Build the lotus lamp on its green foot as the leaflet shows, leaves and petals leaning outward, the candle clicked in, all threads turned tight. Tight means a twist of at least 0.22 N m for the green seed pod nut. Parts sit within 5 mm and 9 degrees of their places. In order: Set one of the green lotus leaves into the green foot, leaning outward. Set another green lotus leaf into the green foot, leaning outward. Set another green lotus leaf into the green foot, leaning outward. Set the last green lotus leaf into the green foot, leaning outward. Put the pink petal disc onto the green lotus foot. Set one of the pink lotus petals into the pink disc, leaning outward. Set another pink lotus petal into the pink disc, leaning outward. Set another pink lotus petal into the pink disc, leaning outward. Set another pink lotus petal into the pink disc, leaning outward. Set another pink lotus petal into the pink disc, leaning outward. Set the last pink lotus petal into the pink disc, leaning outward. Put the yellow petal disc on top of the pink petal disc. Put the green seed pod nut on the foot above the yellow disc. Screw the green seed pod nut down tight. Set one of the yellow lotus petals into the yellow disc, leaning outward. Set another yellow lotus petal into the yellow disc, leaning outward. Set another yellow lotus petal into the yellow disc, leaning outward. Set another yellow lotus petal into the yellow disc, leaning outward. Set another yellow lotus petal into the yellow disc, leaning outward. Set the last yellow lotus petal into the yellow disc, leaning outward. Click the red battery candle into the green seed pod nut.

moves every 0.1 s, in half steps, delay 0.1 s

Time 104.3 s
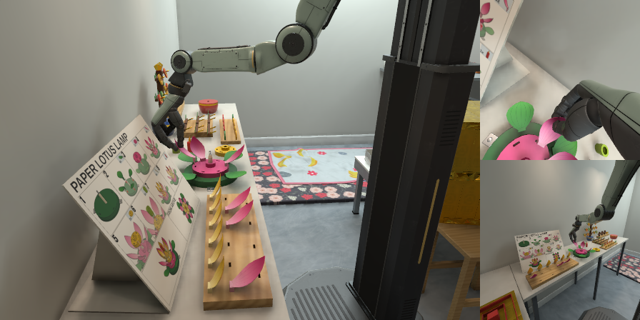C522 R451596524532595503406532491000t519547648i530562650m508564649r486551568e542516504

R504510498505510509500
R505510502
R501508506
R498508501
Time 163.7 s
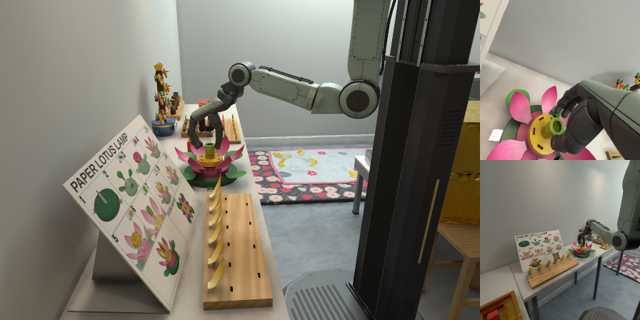C522 R475597527500600500406500534047t513519649i531584650m508585650r486548580e584550490

R552504461
R548504497t500501500
R522498533
R515502553t498499500
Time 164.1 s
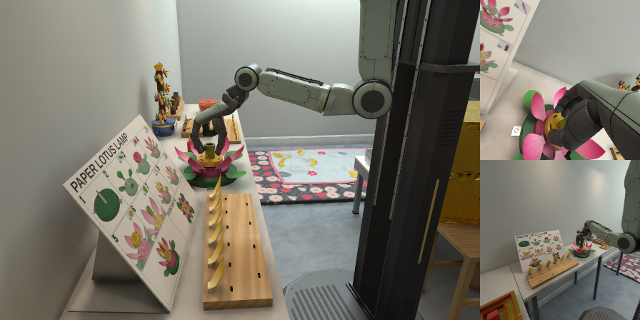C522 R479597519499600500406499534039t521528649i531585650m509589651r486548580e592550488

R520504559m498491498
R530502552m499489497
R531502542m500493498
R487504532i499491499m500499500
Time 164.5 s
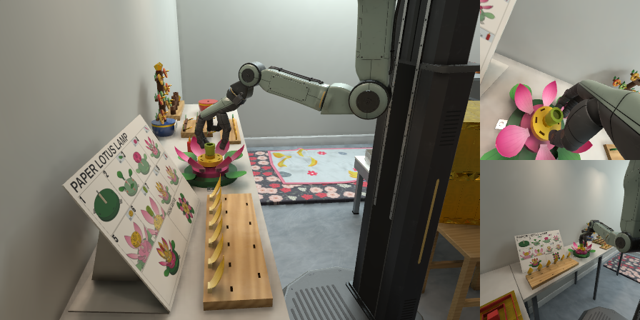C522 R482597530499600500406499534042t520527649i532593651m508585650r486548580e591550487

R439502517i499490499m500502501
R442500485i500496500
R476500454i500501500
R482498441
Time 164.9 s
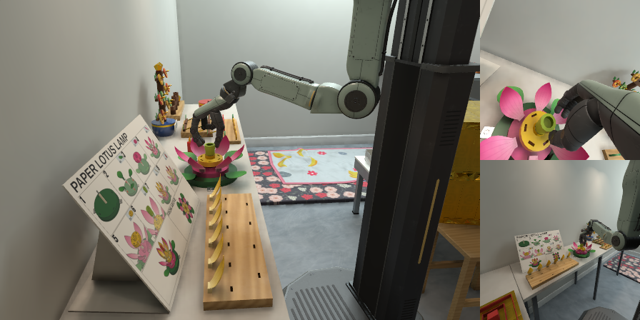C522 R475597533500600500406500534039t517526649i530583650m508584650r486548580e583550491

R477500440t510505500
R509502445t511510500
R551504459t505507499
R548502497t500501500
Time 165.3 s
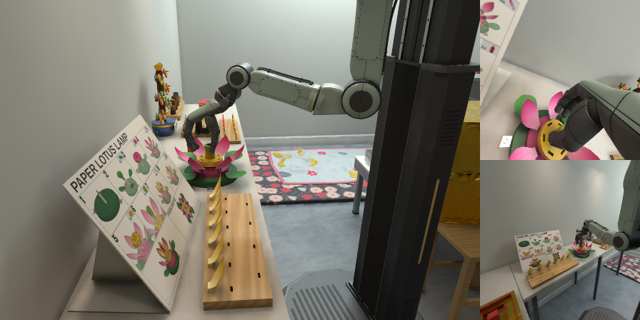C522 R474597520500600501406499534040t520526649i531585650m508585650r486548580e586550490

R520498530t498499500
R504500529
R502502517m498491498
Rm499490497
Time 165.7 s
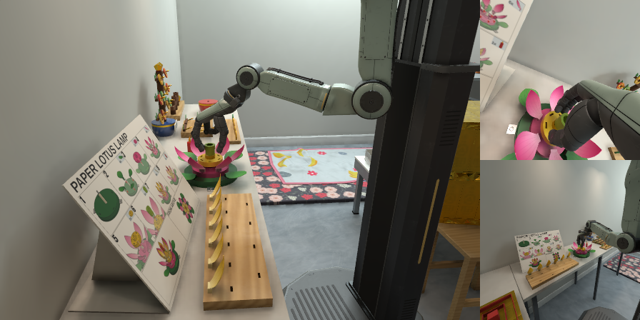C522 R479597522499600500406499533042t520528649i531585650m509593652r486548580e591550488

Rm499489497
Rm499489497
R507502505m499487497
R513502525m499486496
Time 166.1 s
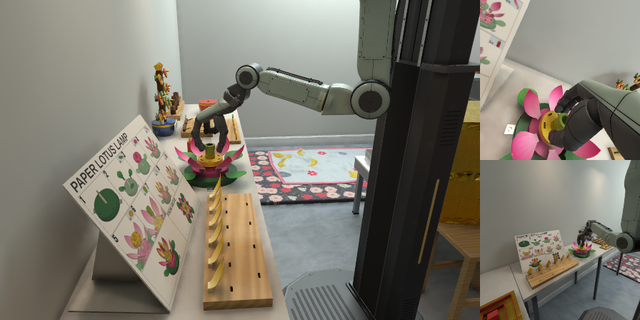C522 R479597523499600500406499534042t520527649i531585650m509592651r486548580e591550488

R523502544m499485496
R534502547m499485495
R532502539m499490497
R486502530i498490499m500503501
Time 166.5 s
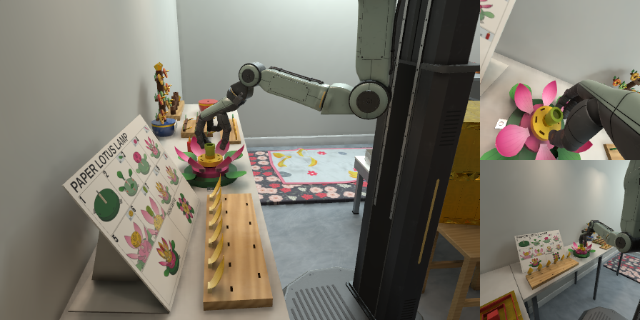C522 R483597530499600500406499534040t520527649i532594651m508578647r486548580e591550487

R440502519i499489499m500508503
R445500486i500496500m501508503
R476500454i501500500
R481498440i500502500m500502500
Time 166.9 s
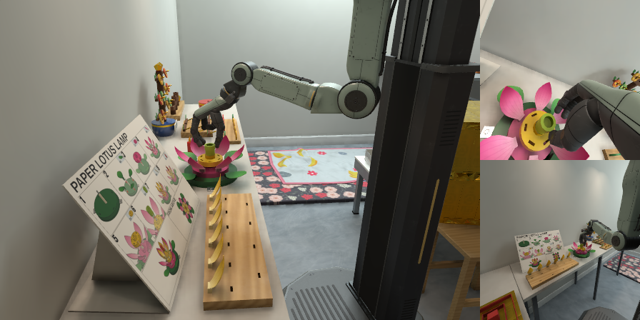C522 R476598533500600500406500534038t517526649i530583650m508583649r486548580e583550491

R475500441t509505500i500502500m500501500
R509502448t509510500
R551504459
R550502496t500501500
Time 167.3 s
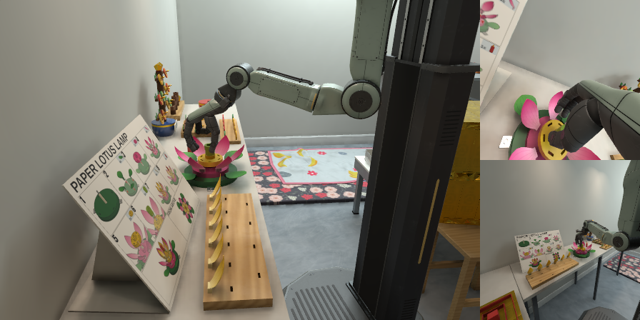C522 R474597521500600501406499534040t520526649i531585650m508585650r486548580e586550490

R524498532t498499500
R513500554
R519502560m498490498
R530502552m498488497
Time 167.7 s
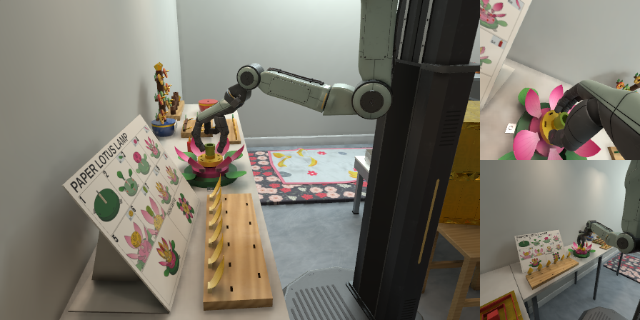C522 R480597524499600500406499533043t520527649i531585650m510594652r486548580e591550488

R531502542m499492498
R487502532i498490499m500499500
R440502519i499489499m500503501
R443500487i499496500
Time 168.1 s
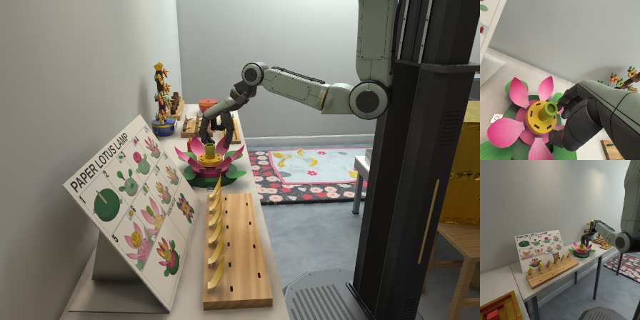C522 R483598533499600500406499534038t520527649i531587650m508582649r486548580e589550488

R476502454i500501500
R481500440
R477498440t509505500
R509500448t510510500
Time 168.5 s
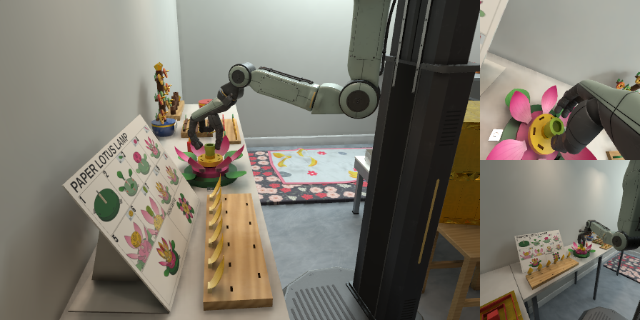C522 R475598527500600500406500534047t512519649i530584650m508585650r486548580e584550490

R551504459
R549502494t500501500
R522498533
R513500554t498499500
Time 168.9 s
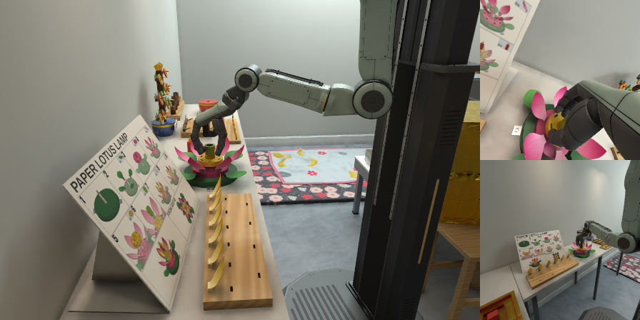C522 R479598519499600500406499534040t522528649i530585650m509589651r486548580e592550488

R519502560m498490498
R530502552m499488497
R531502542m500493498
R487502532i498490499m501500500
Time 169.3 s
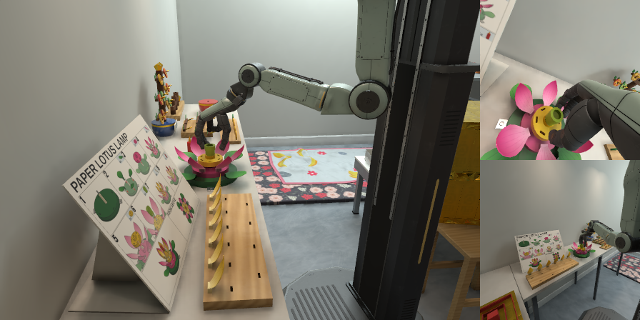C522 R482597530499600500406499534042t520528649i532593651m508584650r486548580e591550487

R440502519i499488499m500502501
R443500487i500496500m500503501
R474502455i500501500
R481500440
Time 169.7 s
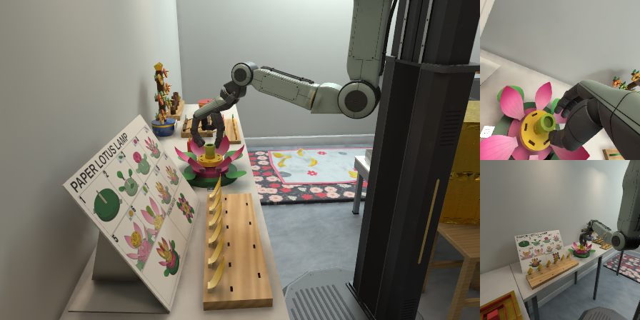C522 R476598533500600500406500534038t517526649i530582650m508584650r486548580e583550491

R477498440t510505500i500502500
R508500443t514510500
R550504458t507508499
R549504494t500501500
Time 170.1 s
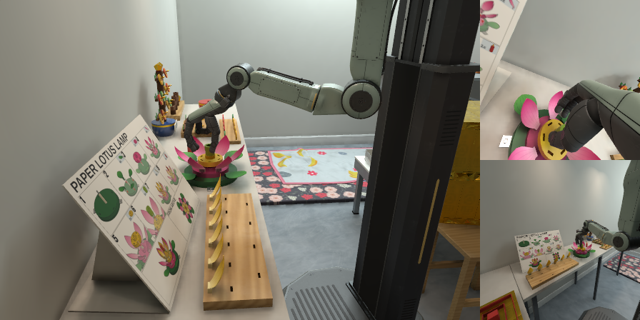C522 R474598521500600501406499534039t520527649i530585650m508585650r486548580e586550490

R522498533
R511500555t497498500
R518502568m498494498
R532504560m497489497
